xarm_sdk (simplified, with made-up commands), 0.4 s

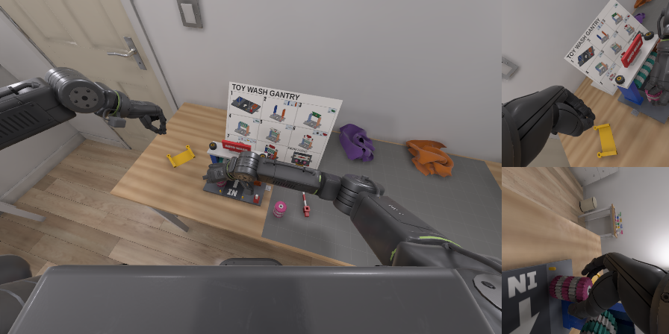R 442 124 75, 53 12 -84, -25 97 -1, 52, tips 13 7 105, 20 71 106, 6 71 105, -8 34 55, -18 33 49. L 499 281 254, -1 1 -100, -82 57 1, 0, tips 14 -37 103, 20 -43 106, 5 -42 105, -8 -35 51, -18 -34 46. Base. Head 0 56. Camera 124 2 622, 55 0 -83, 1 -100 0
right.set_servo_cartesian([442.1, 123.9, 74.8, -179.0, 32.7, -165.3])
right.set_gripper_position(546)
right.move_thumb(12.8, 6.9, 104.8)
right.move_index(19.8, 71.2, 105.6)
right.move_middle(5.5, 71.5, 105.2)
right.move_ring(-8.1, 33.8, 54.6)
right.move_little(-17.7, 32.6, 49.3)
left.set_servo_cartesian([498.6, 281.3, 253.8, 179.5, 0.0, -124.9])
left.set_gripper_position(0)
left.move_thumb(13.5, -37.0, 103.1)
left.move_index(20.3, -43.3, 105.7)
left.move_middle(5.0, -41.8, 105.0)
left.move_ring(-8.1, -35.1, 50.6)
left.move_little(-17.7, -33.6, 46.0)
base.move(0.0, 0.0, 0.0)
head.move(0.3, 56.4)

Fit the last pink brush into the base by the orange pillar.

right.set_servo_cartesian([426.0, 99.7, 131.2, -180.5, 31.3, -170.2])
right.set_gripper_position(545)
right.move_thumb(12.8, 7.2, 104.8)
right.move_index(19.8, 71.4, 105.6)
right.move_middle(5.5, 71.7, 105.2)
right.move_ring(-8.1, 33.8, 54.8)
right.move_little(-17.7, 32.6, 49.8)
left.set_servo_cartesian([498.6, 281.3, 253.8, 179.4, 0.1, -124.9])
left.move_thumb(13.7, -39.1, 102.3)
left.move_index(20.3, -41.6, 104.6)
left.move_middle(4.7, -40.9, 104.3)
left.move_ring(-8.2, -34.9, 49.8)
left.move_little(-17.4, -33.6, 46.2)
base.move(0.3, 0.1, 0.0)
